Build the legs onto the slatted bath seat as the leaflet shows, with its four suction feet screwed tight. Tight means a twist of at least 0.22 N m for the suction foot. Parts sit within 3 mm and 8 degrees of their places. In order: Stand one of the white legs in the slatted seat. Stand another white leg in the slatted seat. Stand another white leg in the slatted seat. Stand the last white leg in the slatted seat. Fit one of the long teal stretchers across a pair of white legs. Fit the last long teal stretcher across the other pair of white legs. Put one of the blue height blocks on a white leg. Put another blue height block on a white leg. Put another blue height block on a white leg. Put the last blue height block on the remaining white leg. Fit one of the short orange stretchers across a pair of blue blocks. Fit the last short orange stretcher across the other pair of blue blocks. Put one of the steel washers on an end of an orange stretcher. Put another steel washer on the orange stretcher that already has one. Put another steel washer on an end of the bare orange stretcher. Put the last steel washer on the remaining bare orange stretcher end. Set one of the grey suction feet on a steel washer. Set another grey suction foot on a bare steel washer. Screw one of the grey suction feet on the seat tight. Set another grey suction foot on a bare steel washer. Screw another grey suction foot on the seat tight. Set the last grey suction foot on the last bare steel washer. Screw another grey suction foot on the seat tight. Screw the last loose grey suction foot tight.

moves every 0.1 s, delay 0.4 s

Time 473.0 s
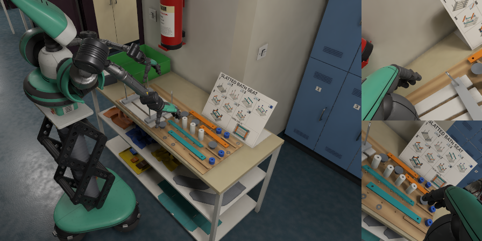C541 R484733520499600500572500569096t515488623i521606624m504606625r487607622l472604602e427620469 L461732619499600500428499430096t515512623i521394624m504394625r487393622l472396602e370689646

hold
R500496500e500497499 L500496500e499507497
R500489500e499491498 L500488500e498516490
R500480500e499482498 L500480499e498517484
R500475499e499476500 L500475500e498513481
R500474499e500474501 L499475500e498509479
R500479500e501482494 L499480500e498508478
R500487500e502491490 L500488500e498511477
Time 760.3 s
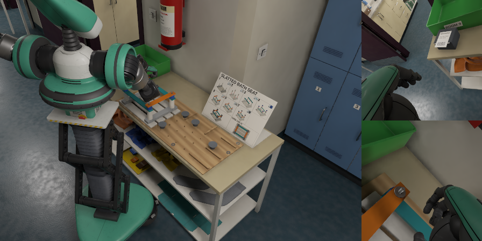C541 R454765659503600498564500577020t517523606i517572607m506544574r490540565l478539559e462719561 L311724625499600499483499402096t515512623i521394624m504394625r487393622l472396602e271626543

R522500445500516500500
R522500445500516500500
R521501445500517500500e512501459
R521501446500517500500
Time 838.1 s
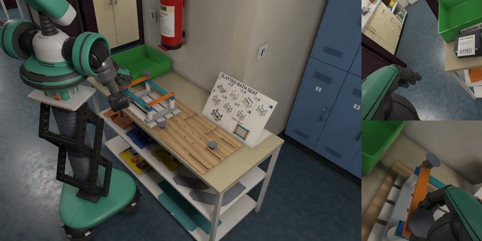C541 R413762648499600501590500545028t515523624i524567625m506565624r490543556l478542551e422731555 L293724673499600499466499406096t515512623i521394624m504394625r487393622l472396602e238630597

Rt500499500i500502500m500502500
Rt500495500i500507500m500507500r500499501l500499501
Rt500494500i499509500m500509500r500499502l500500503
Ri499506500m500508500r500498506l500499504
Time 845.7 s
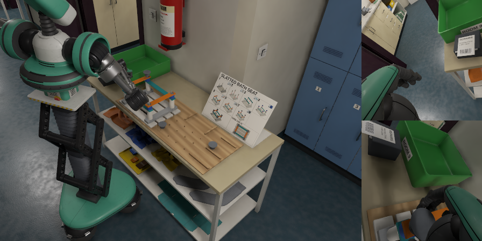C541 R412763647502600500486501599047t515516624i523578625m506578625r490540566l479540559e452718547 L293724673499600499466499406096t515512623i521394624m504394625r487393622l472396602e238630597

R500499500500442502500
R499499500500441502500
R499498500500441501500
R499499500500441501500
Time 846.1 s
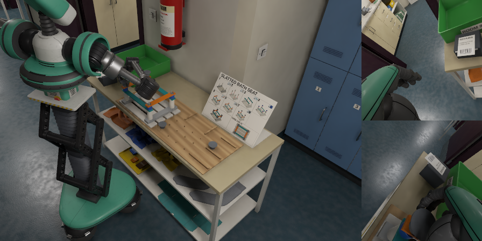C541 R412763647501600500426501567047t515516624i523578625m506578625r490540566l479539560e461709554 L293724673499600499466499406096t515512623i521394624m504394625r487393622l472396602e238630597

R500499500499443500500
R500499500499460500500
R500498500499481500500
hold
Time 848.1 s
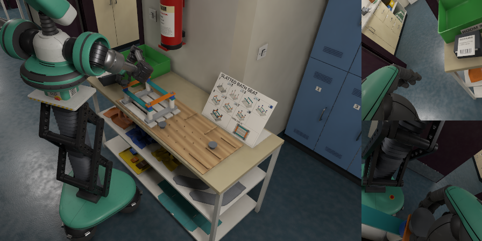C541 R413763648499600500414500449028t515524624i523568624m506566623r490540560l479539555e452704584 L294724673499600499466499406096t515512623i521394624m504394625r487393622l472396602e238630597

R498499500500559500500
R498499500500559500500t503518496r499501499l500501499
R497499501501558500500
R498499501501557500500e493515465
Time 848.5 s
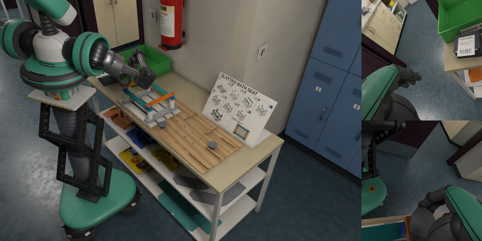C541 R413763647500600500400500501028t515524624i524568625m507566623r490540558l479540553e457706573 L294724673499600499466499406096t515512623i521394624m504394625r487393622l472396602e238630597

R498499501501557500500i498493498r500501499l500501499
R498499501500558499500
R499499502500559499500e458535488
R500499502500559499500
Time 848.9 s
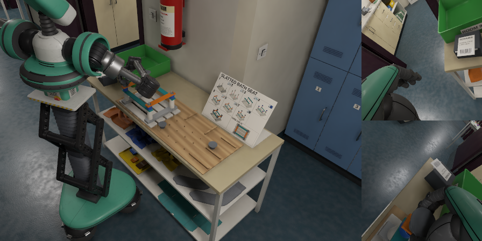C541 R413763647500600500439500579028t515524624i524568625m506567623r490541557l479541552e460710552 L293724673499600499466499406096t515512623i521394624m504394625r487393622l472396602e238630597

R500499502500559499500
R501499502500560498500
R501499501500560498500
R501499501499559499500t502516497r500501499e450511533
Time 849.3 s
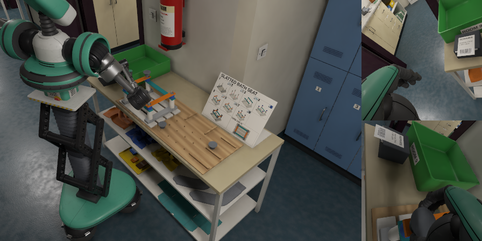C541 R413763647499600500505500600028t515525624i523568624m506567623r490542556l478542551e451719546 L293724673499600499466499406096t515512623i521394624m504394625r487393622l472396602e238630597

R501498500499543499500t501507499i500497500m500498500r500501500
R502498500500521499500t500499500i500499500m500499500r500499500
Rt500499500i500501500m500501500r500499500
Rt500499500i499501500m500502500
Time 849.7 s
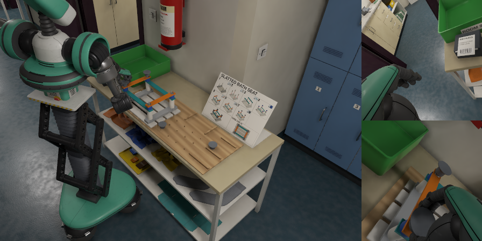C541 R413763647499600501577500564028t516525624i523569624m506567624r490542556l478542551e427731551 L293724673499600499466499406096t515512623i521394624m504394625r487393622l472396602e238630597

Rt500499500i500502500m500503500
Rt499498500i500504500m500504500
Rt499496500i500507500m500507501r500499502l500499504
Rt498495500m500507501r500499506l500499503
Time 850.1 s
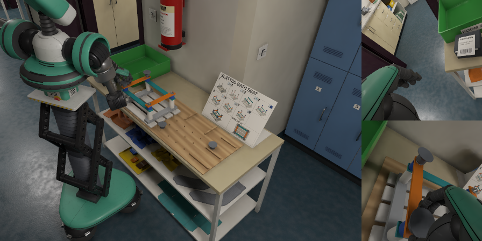C541 R413763648500600501592500540033t516521624i523571625m507568624r490542556l478542551e419732558 L293724673499600499466499406096t515512623i521394624m504394625r487393622l472396602e238630597

Rt499496500i500503500r500499505l501498506
R500500500500499500500t499498500l500499503
R500500500500484500500r500501504l500500503
R500500500499462500500m500501500l500500502
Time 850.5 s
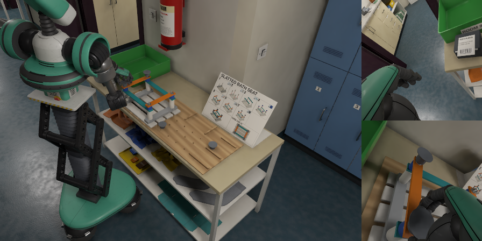C541 R413762648500600501592500540044t515517624i523577625m507575625r490541559l478541554e419732558 L293724673499600499466499406096t515512623i521394624m504394625r487393622l472396602e238630597

R500500500500447500500t500501500e553487473
R500500499500442501500r500500502
R500500499500441501500r500499501l501500501
R500500499500441501500
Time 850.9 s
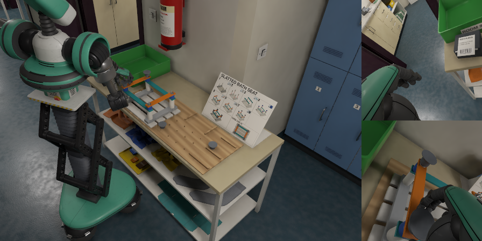C541 R413762648500600500580500560047t515515624i523578625m507577625r490541564l478540558e425731554 L293724673499600499466499406096t515512623i521394624m504394625r487393622l472396602e238630597

R499499500501441501500
R499499500501441501500
R501499500500443502500
R502499500500444502500
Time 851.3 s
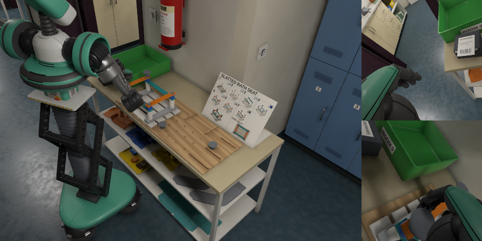C541 R413763648501600499521500598047t515516624i523578625m507578625r490541566l479540559e442725548 L293724673499600500466499406096t515512623i521394624m504394625r487393622l472396602e238630597

R501499500500444502500
R500499500500443501500
R499499500500442501500
R499499500499441501500
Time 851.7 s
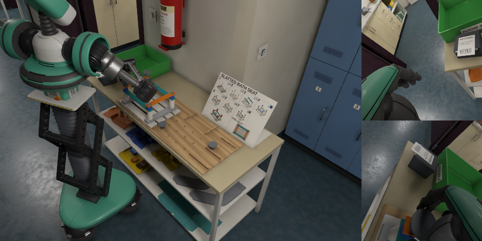C541 R412763647501600500435501576047t515516624i523578625m507578625r490540566l479540559e461709553 L293724673499600499466499406096t515512623i521394624m504394625r487393622l472396602e238630597

R499499500499441501500
R499499500499441501500
R500499500499455501500
R500498500499477500500
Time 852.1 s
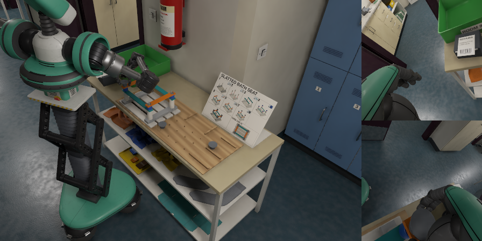C541 R413763647501600501401501517047t515516624i523578625m507578625r490540566l479540559e460706564 L293724673499600500466499406096t515512623i521394624m504394625r487393622l472396602e238630597

hold
hold
hold
Rt500506500i500495500m500494500
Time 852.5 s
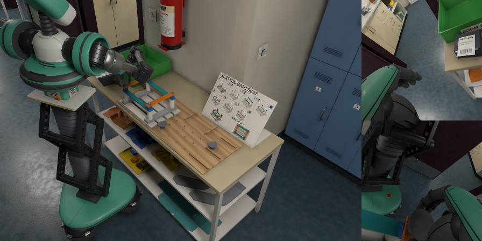C541 R412763647499600501414500449047t515516624i523578625m507578625r490540566l479540559e452704583 L293724673499600499466499406096t515512623i521394624m504394625r487393622l472396602e238630597

Rt500512500i500489500m500489500
Rt500501500i500489500m500489500
Rt500502499i500502500m500502500
R499500499t501508498i500502500m500503499r500500499l500500499
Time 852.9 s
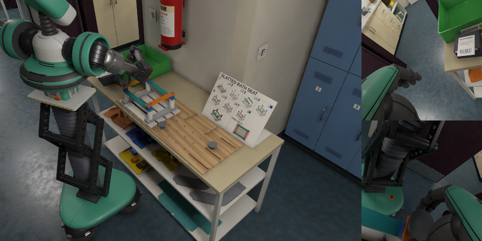C541 R412763647499600501415500448046t515516624i523577625m507578625r490540566l479540559e452704584 L293724673499600499466499406096t515512623i521394624m504394625r487393622l472396602e238630597

Rt502517497i499498499m499499498r500500497l500500497
Rt502520496i499494499m499494498
Rr500500497l501500498
Rt502519496i500492499m500494499r500500497l501500498
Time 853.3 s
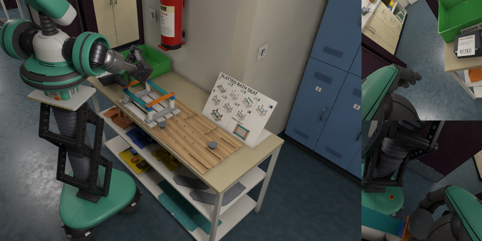C541 R413763647500600501415500448037t515518624i524571625m507570625r490540566l479540559e452703584 L293724673499600499466499406096t515512623i521394624m504394625r487393622l472396602e238630597

Rl500500498
R497499498500514500500r500500497l500500498
R497499498500536500500r500500497l500500498
R498499498501552500500m500497499l500501498
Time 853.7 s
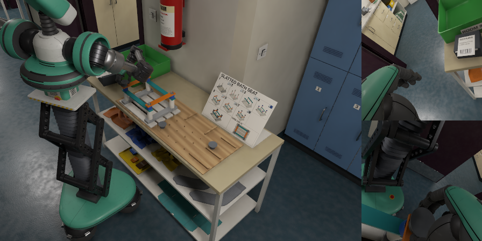C541 R413763648499600500415500448029t515524623i523570625m506567623r490540562l479540556e452703584 L294724673499600499466499406096t515512623i521394624m504394625r487393622l472396602e238630597

R498499499501558500500r499501498l500501498
R498499499500559500500
R498499500500559500500
R497499500501558500500i498492498m500496499r500501499l500501499
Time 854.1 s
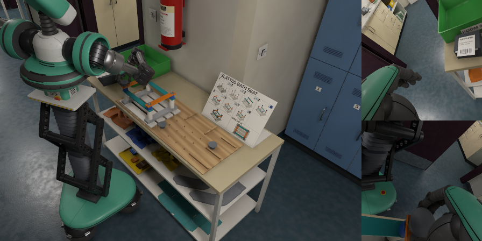C541 R413763648500600500403500477029t515523624i524569625m506566623r491540559l479540553e454705579 L293724673499600499466499406096t515512623i521394624m504394625r487393622l472396602e238630597

R497499500501557500500e495513463
R497499500501556500500
R498499501500558500500t504518496r500502499e471531477
R498499501500559499500
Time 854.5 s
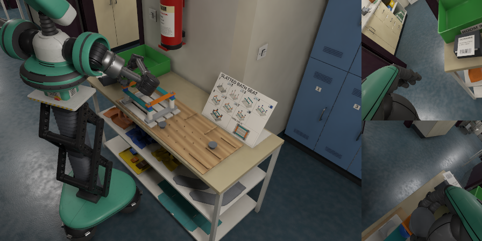C541 R413763647500600500417500555029t514524624i524569625m506566623r490541557l478541552e461707560 L293724673499600499466499406096t515512623i521394624m504394625r487393622l472396602e238630597

R499499502500559499500
R499499502500559499500
R500499501500560499500
R500499501500560499500
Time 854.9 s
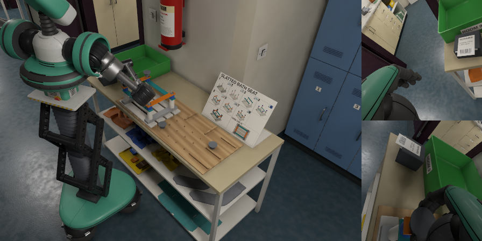C541 R413763647499600500481500598028t515524624i523569625m506566624r490542556l478542551e456715548 L293724673499600499466499406096t515512623i521394624m504394625r487393622l472396602e238630597

R501499501500559499500e447513532
R501499501499547498500t500509498i500496499m500498499
R501498501499525498500t499500500i500499500m500499500
Rt500499500i500501500m500501500
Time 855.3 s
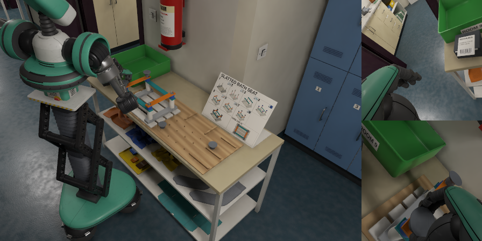C541 R413763647499600500559501581028t516524624i523570625m506566624r490543556l478542551e435728548 L293724673499600500466499406096t515512623i521394624m504394625r487393622l472396602e238630597

R501499500500501500500t501499500i500501500m500502500
Rt501499500i500502500m500503500
Rt501499500i500503500m500503500
R500499500t500495500i500506500m500507501r500498504l501498502
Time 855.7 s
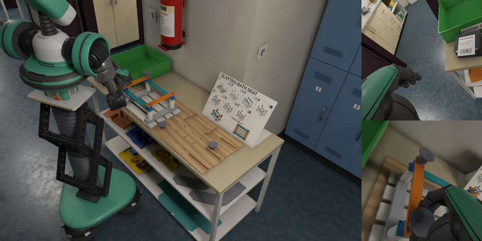C541 R413763648500600500592500540032t515522624i524571625m506567624r490543556l478542551e419732558 L293724673499600499466499406096t515512623i521394624m504394625r487393622l472396602e238630597

Rt500494500m500507501r500499503l501497503
Rm500506501r500498507l500499504
Rt500499500l500499503
R501500500500488500500r500500504
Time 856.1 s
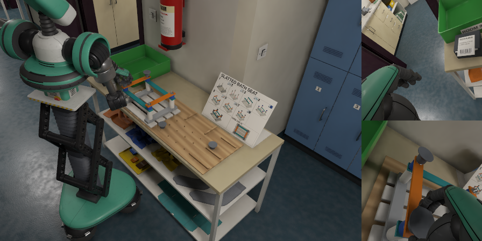C541 R413763647500600500592500540038t516519624i524574625m506571624r490543557l478541551e419732558 L293724673499600499466499406096t515512623i521394624m504394625r487393622l472396602e238630597

R501500500500466500500r500500502l500500502e534495481
R501500500500449500500m500501500r500500502l500500502
R500500499500443501500e558481474
R500500499500442501500r500500502l500500502
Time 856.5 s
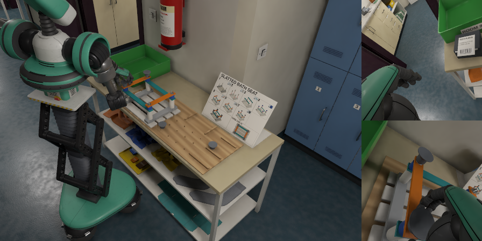C541 R413763648500600500589500545047t515516624i524578625m506577625r490541563l479539556e420732557 L293724673499600499466499406096t515512623i521394624m504394625r487393622l472396602e238630597

R499500499500441501500
R499500500500441501500l501500502
R500499500500442502500
R501499500501443502500
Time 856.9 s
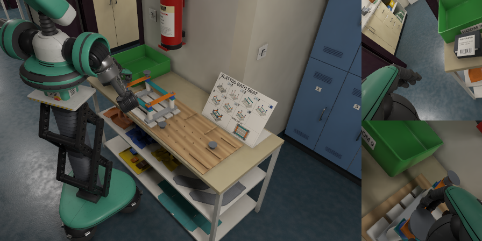C541 R413763648501600500544500590047t515516624i524578625m506578625r490541565l478539558e435728550 L293724673499600499466499406096t515512623i521394624m504394625r487393622l472396602e238630597

R501499500501444502500
R501499500500444502500
R501499500500443501500
R500499500500442501500
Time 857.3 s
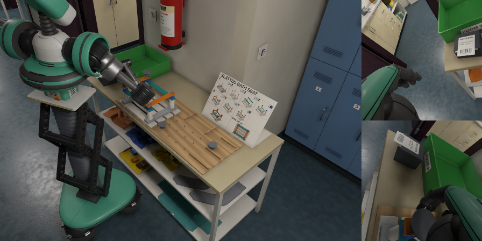C541 R412763647501600500455501589047t515516624i524578625m506578625r490541566l479539560e459712550 L293724673499600499466499406096t515512623i521394624m504394625r487393622l472396602e238630597

R499499501499441501500
R499498501499441501500
R499499500499441501500
R499499499499451501500
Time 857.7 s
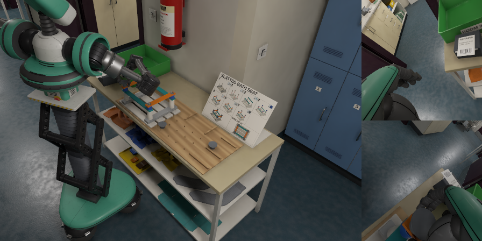C541 R413763647501600501408501540047t515516624i524578625m506578625r490541566l479539560e462707559 L293724673499600500466499406096t515512623i521394624m504394625r487393622l472396602e238630597

R499499500499473500500
R500499499
hold
hold
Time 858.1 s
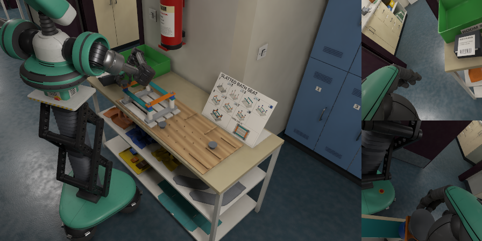C541 R412763647499600502408500461047t515516624i524578625m506578625r490541566l479539560e455705578 L293724673499600499466499406096t515512623i521394624m504394625r487393622l472396602e238630597

Rt500505500i500496500m500495500
Rt500510500i500490500m500490500
Rt500504500i500489500m500489500
Rt500501500i500502500m500501500
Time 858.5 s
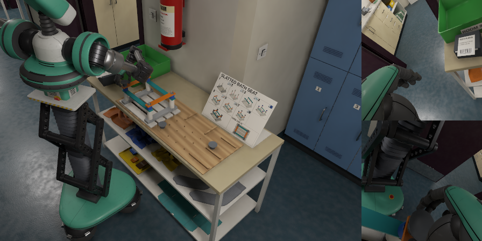C541 R412763647500600501414500448047t515516624i524578625m506578625r490541566l479539560e452704584 L293724673499600499466499406096t515512623i521394624m504394625r487393622l472396602e238630597

Rt500506499i499503500m500502499r500500498l500500499
Rt501514497i499500499m500500498r500500497l500500497
Rt501520496i499493499m500494498
Rr500500497l501500497
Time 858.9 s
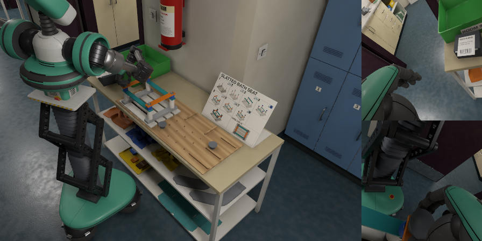C541 R413763647500600501414500448034t516519624i524568625m506568625r490541566l479539560e452704584 L293724673499600499466499406096t515512623i521394624m504394625r487393622l472396602e238630597

Rt501519496i500494499m500494499r500500497l501501497
R497498499500499500500i500493499m500495499
R497499499500510500500r500500497l500500498
R497499499500531500500l500500498
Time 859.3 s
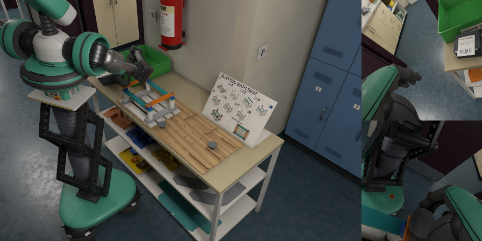C541 R413763647500600501414500449030t515524624i523569624m506568623r490541564l479539557e452704584 L294724673499600499466499406096t515512623i521394624m504394625r487393622l472396602e238630597

R497499499501550500500r500500497l500500498
R497499499501557500500l500501498
R498499499500559500500r499501498
R498499500500559500500
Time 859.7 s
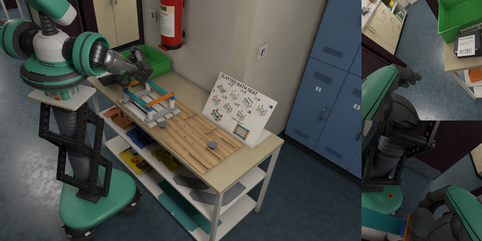C541 R413763648500600500410500457028t515524624i524568624m506566623r491541560l479540554e452704583 L294724673499600499466499406096t515512623i521394624m504394625r487393622l472396602e238630597

R498499500501558500500
R497499501501557500500t503517496r500501499l500501499e498511463
R498499501501557500500e485521469
R498499501500558500500
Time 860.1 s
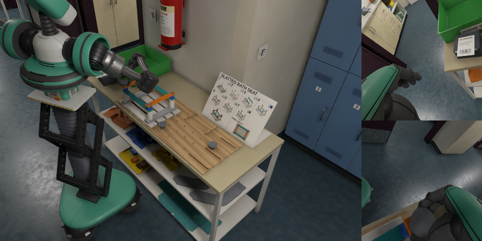C541 R413763647500600500406500534028t514525624i524568625m506567623r490541558l479541552e460707565 L294724673499600499466499406096t515512623i521394624m504394625r487393622l472396602e238630597

R498499501500558499500r500501499
R499499502500559499500
R500499501500559499500
R500498501500560499500
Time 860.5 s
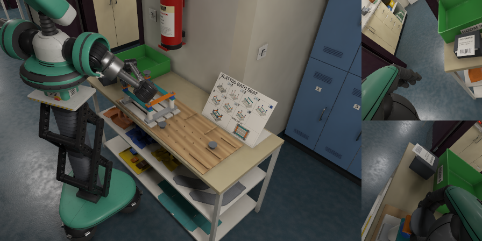C541 R413763647499600500468500595028t515525623i524568625m506567623r490542557l478542551e457714548 L294724673499600499466499406096t515512623i521394624m504394625r487393622l472396602e238630597

R501499501500560498500
R501499501499559499500t502516496i498492498e445516530
R501498500499551499500t501510498i499495499m500497499
R501498500499530499500t500502500i500499500m500499500
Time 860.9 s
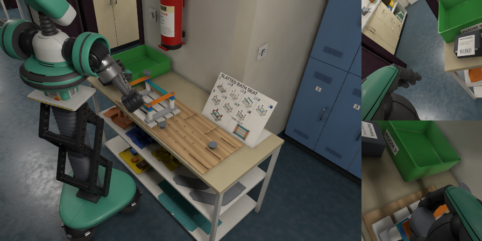C541 R413763647499600500547500588028t516525624i524569625m506567624r490543556l478542551e437727548 L293724673499600499466499406096t515512623i521394624m504394625r487393622l472396602e238630597

Rt499499500i500501500m500501500
Rt500499500i500501500m500502500
Rt500499500i500502500m500503500
Rt500499500i500502500m500503500
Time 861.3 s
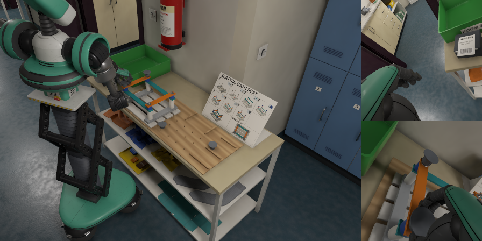C541 R413763648499600500592500540029t516524624i524570625m506567624r490543556l478542551e419732558 L293724673499600499466499406096t515512623i521394624m504394625r487393622l472396602e238630597

Rt499495500i500506500m500506501r500499502l500499502
Rt498494500i499506500m500506501r500499504l500499503
Rt498494500m500506501r500497505l501497504
Rt499498500r500499506l501499505
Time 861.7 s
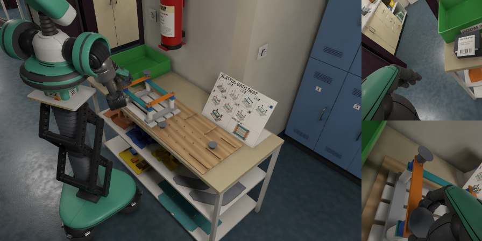C541 R413763647500600500592500539035t516521624i524572625m506570624r490543556l478542551e418732558 L293724673499600499466499406096t515512623i521394624m504394625r487393622l472396602e238630597

R500500500500492500500e511499496
R500500500500471500500r500501503l500500503
R501500500500452500500r500500502
R500500499500443500500r500500502l500500502e557483473
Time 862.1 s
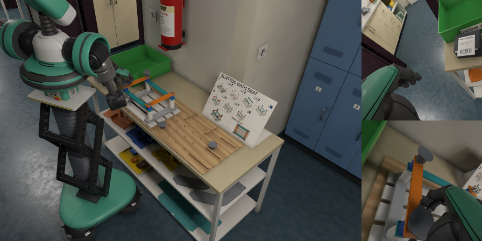C541 R413763647500600500592500539047t515515624i523578625m506577625r490540562l479539555e419732558 L293724673499600499466499406096t515512623i521394624m504394625r487393622l472396602e238630597

R500500499501441501500
R500500499500441501500r500500501
R500500500500441501500
R499499500500441501500
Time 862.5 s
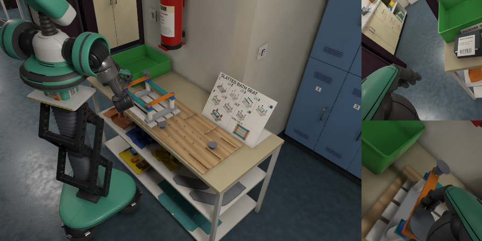C541 R413763648501600500557500582047t515516624i523578625m506577625r490541565l479539558e434728551 L293724673499600499466499406096t515512623i521394624m504394625r487393622l472396602e238630597

R500499500500442502500
R501499500500444502500
R502499501500444502500
R501499501500443502500
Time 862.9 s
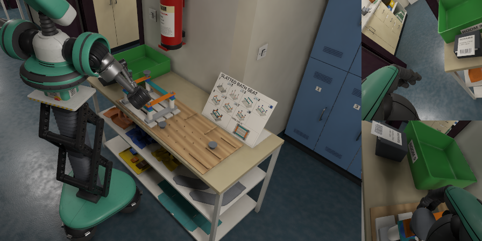C541 R412763647502600499478501597047t515516624i523578625m506577625r490541566l479539559e455716548 L293724673499600499466499406096t515512623i521394624m504394625r487393622l472396602e238630597

R500499500500442502500
R499499500500441502500
R499499500500441501500
R499499500499441501500
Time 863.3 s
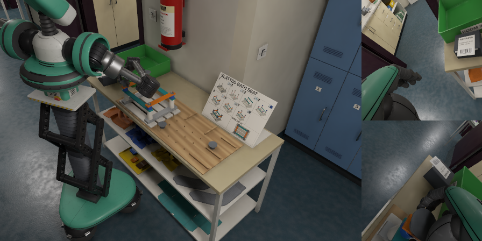C541 R412763647502600500421501561047t515516624i523578625m506577625r490541566l479539559e462708555 L293724673499600499466499406096t515512623i521394624m504394625r487393622l472396602e238630597

R499499500499448500500
R499498500499468500500
hold
hold
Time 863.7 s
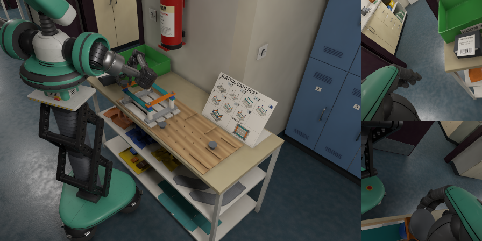C541 R412763647500600502401500484047t515516624i523578625m506577625r490541566l479539559e458706572 L293724673499600499466499406096t515512623i521394624m504394625r487393622l472396602e238630597

hold
Rt500504500i500497500m500497500
R500500500t500509500i500491500m500491500
Rt500512500i500489500m500489500
